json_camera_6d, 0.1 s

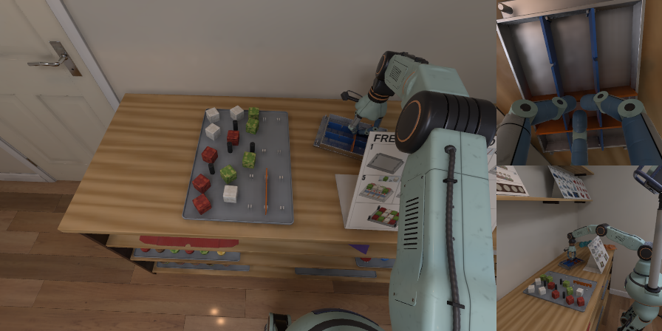R 393 -126 856, -2 56 83, 87 -40 29, 9, tips 0 -13 143, 11 4 142, -10 7 143. Base. Camera 698, 0 -56 -83
{"arm": {"position": [0.393, -0.126, 0.856], "rotation": [-0.497, -0.724, 0.479, 0.868, -0.400, 0.295], "gripper": 0.009, "thumb": [0.000, -0.013, 0.143], "index": [0.011, 0.004, 0.142], "middle": [-0.010, 0.007, 0.143]}, "base": [0.000, 0.000, 0.000]}

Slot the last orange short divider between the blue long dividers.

{"arm": {"position": [0.388, -0.142, 0.825], "rotation": [-0.500, -0.722, 0.478, 0.865, -0.403, 0.298], "gripper": 0.019, "thumb": [0.000, -0.018, 0.146], "index": [0.016, 0.008, 0.145], "middle": [-0.016, 0.010, 0.146]}, "base": [0.000, 0.000, 0.000]}
